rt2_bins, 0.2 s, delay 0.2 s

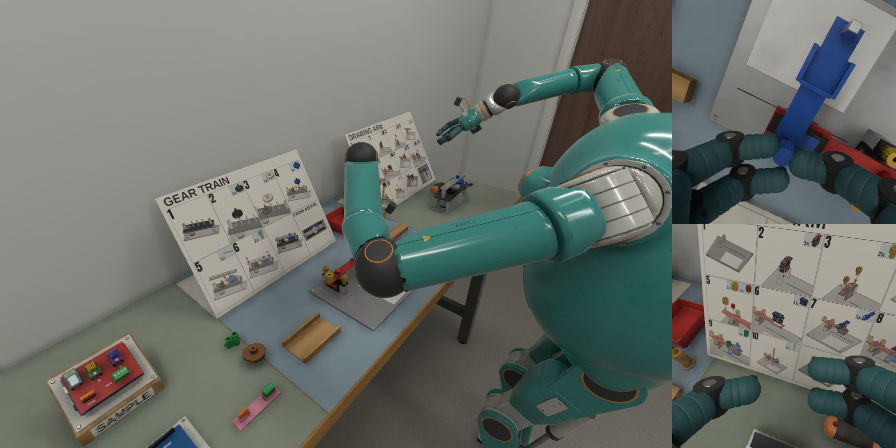R 527 -267 236, 72 27 -63, 36 -93 1, 30, tips 0 -24 129, 12 23 131, -12 23 131. L 474 231 96, 3 -8 -100, -39 92 -8, 2, tips 0 12 130, 12 -11 132, -12 -4 129. Base. Camera 38 826 589, 57 -65 -51, -76 -65 -2

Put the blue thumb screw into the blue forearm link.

0 128 128 128 128 128 128 195 128 128 128 128 128 128 128 128 128 128 128 126 128 128 128 254 128 128 128 128 128 128 128 128 128 128 128 128
